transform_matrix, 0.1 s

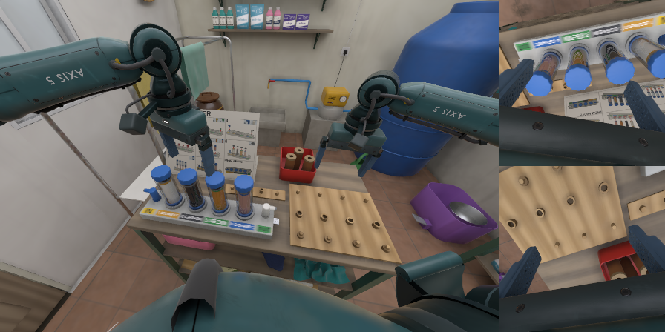R 391 -341 245, 0 1 -100, 49 87 1, 106. L 427 49 315, 0 0 -100, 72 69 0, 110. Base. Head -13 42. Camera 111 -18 560, 72 -17 -67, -22 -98 0
right matrix: -0.872 0.489 -0.004 0.391 0.489 0.872 0.014 -0.341 0.010 0.011 -1.000 0.245; gripper: 0.106
left matrix: -0.694 0.720 0.001 0.427 0.720 0.694 -0.003 0.049 -0.003 -0.001 -1.000 0.315; gripper: 0.110
base: 0.000 0.000 0.000
head: -0.224 0.733

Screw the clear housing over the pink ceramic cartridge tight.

right matrix: -0.872 0.490 -0.004 0.391 0.490 0.872 0.012 -0.341 0.009 0.009 -1.000 0.245; gripper: 0.110
left matrix: -0.695 0.719 -0.004 0.423 0.719 0.695 0.002 0.080 0.005 -0.001 -1.000 0.326
